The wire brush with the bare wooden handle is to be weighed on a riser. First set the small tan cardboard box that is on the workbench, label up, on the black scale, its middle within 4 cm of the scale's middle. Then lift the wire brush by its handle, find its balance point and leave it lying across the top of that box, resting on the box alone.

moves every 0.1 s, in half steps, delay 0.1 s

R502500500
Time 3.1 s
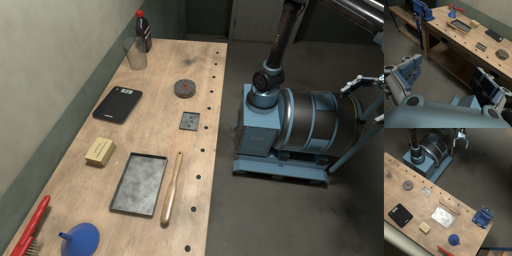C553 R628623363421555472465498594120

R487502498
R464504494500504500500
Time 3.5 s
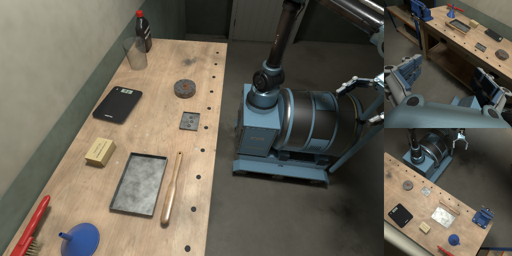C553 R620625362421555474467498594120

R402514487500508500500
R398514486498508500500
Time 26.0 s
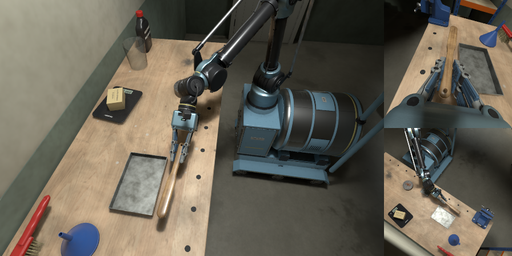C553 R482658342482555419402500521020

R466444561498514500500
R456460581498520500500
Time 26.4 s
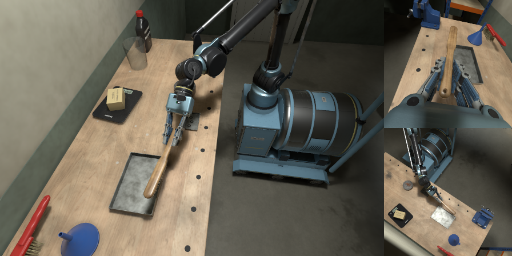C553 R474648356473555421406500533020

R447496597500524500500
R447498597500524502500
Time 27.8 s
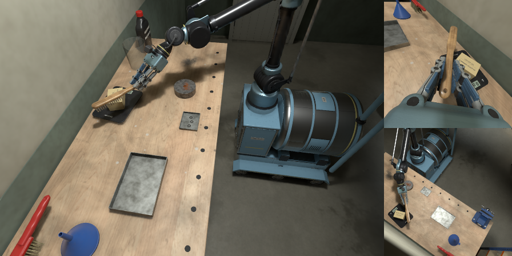C553 R432648430433555450440501580020

R470524556500516502500
R482526534500512500500
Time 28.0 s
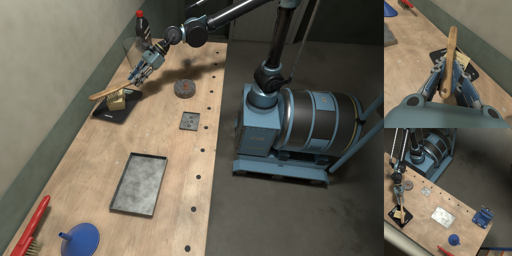C553 R428651437430555454446501584020

R493526516500508500500
R499516504
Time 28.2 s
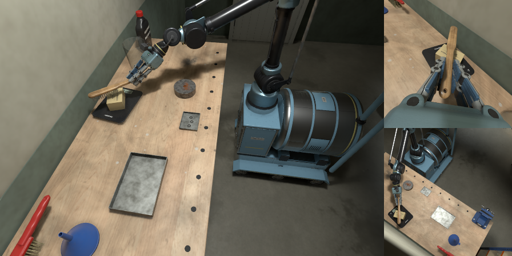C553 R426654440428555457449501586020

hold
hold
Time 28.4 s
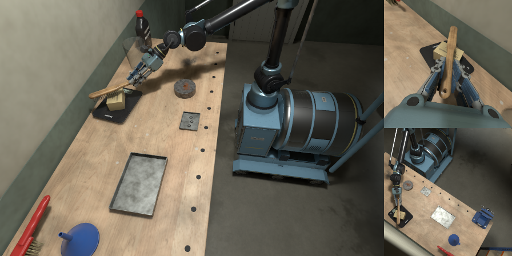C553 R426656441428555458450501587020

hold
hold
R502498500500500502500
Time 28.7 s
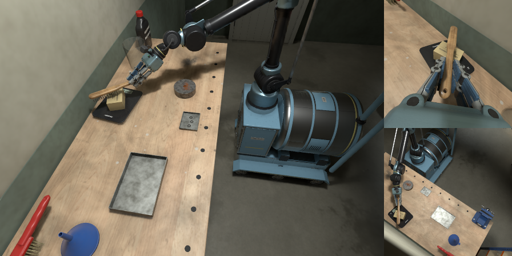C553 R426656441428555458450501587020

R502502500
R502504498
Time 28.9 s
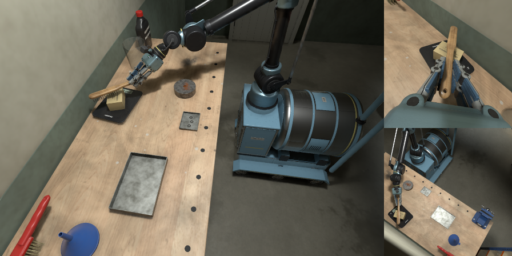C553 R426656441428555458450500587020

R502506498
R504506499
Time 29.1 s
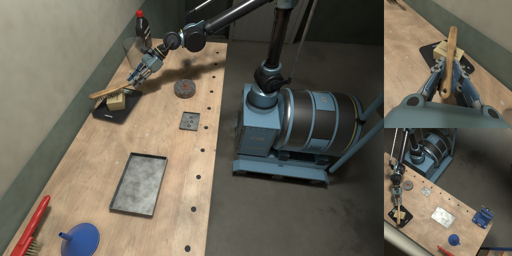C553 R425657440428555458450500587020

R504504499
R502504500
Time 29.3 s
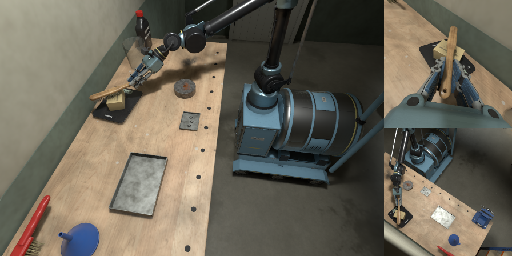C553 R426658440427554458450500587020

R502498500
hold
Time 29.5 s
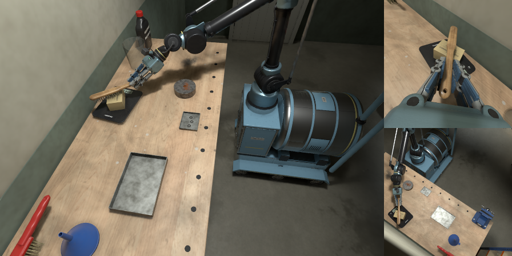C553 R426658440427554458450500587020

hold
hold
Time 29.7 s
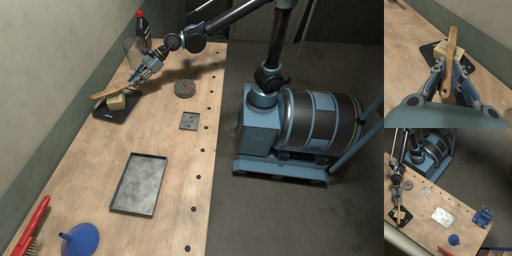C553 R426658441427554458450500587020

hold
hold
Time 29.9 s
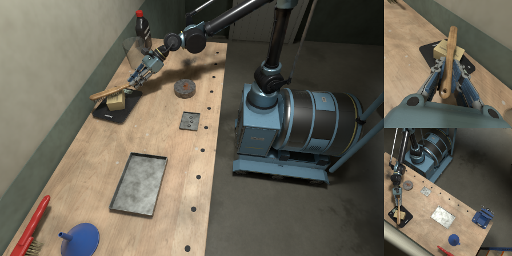C553 R426658441427554458450500587020

R502498500500500500530
hold
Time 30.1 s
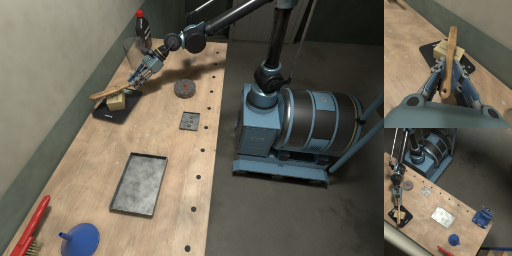C553 R426658441427554458450500587022

hold
hold
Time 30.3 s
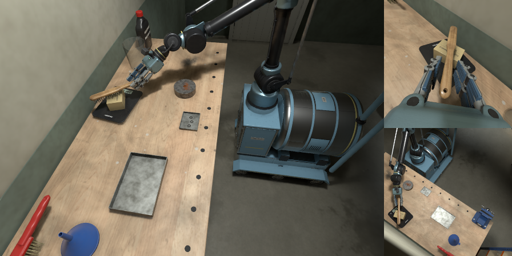C553 R426658441427554458450500587051

hold
hold
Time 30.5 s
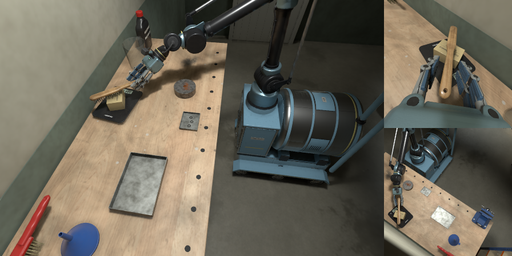C553 R426658441427554458450500587050

R502474500500500500540
R502450500500500500540
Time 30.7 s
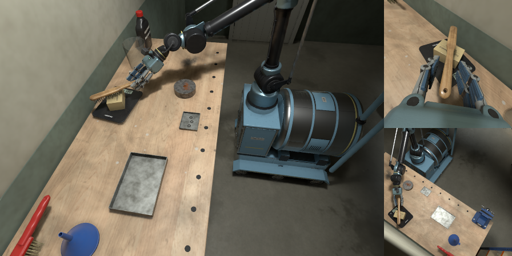C553 R426655441428555458450500587063

R506430501500500500540
R513416504500500500540
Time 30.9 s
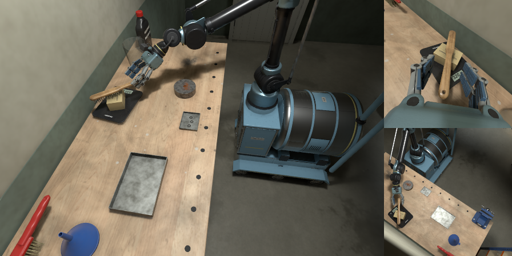C553 R426649441428555458450500587095

R533414512500500500525
R554422519
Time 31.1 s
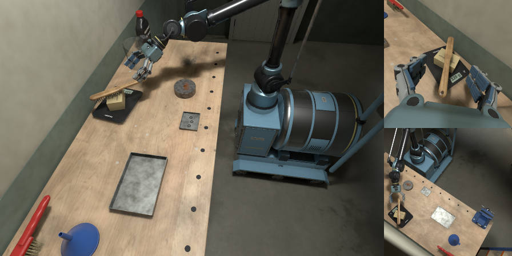C553 R429640442428555458450500587120

R569434524
R574448527
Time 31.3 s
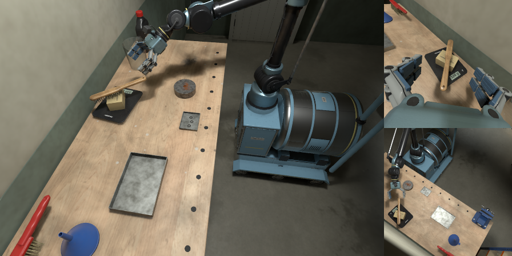C553 R438631445428555458450500587120

R568460526
R561466521
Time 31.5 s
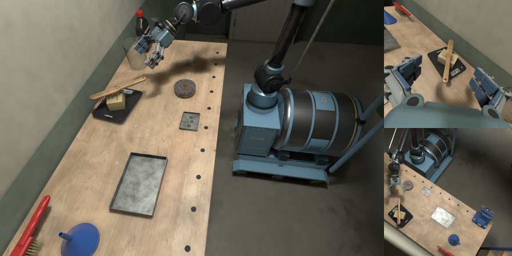C553 R443628448428555458450500587120

R548474516
R537480514
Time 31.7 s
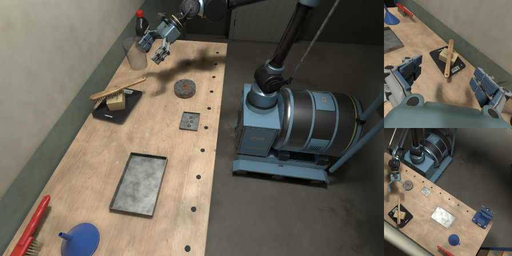C553 R450625450428555458450500587120

R520488507
hold
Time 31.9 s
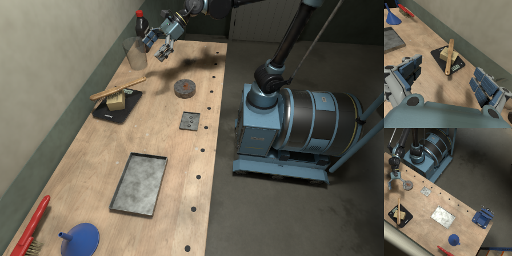C553 R451624451428555458450500587120

hold
R502498500
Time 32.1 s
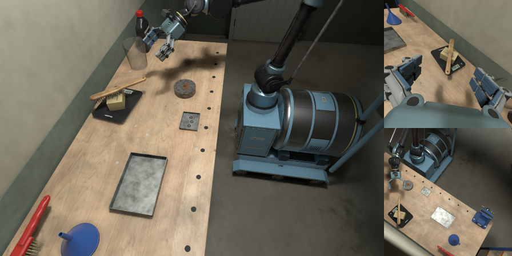C553 R451624451428555458450500587120

hold
hold
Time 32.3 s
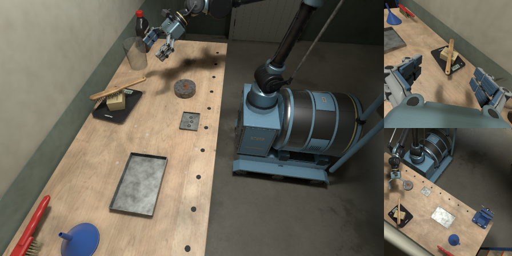C553 R451624451428555458450500587120

hold
hold
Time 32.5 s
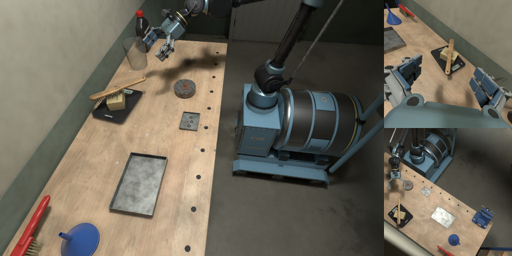C553 R451624451428555458450500587120

hold
hold
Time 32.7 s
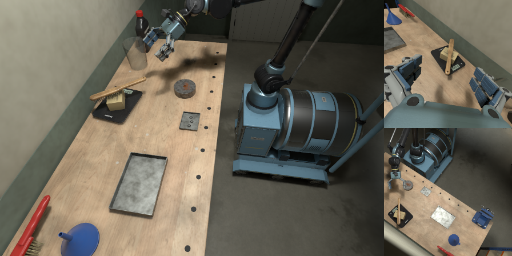C553 R451624451428555458450500587120

done
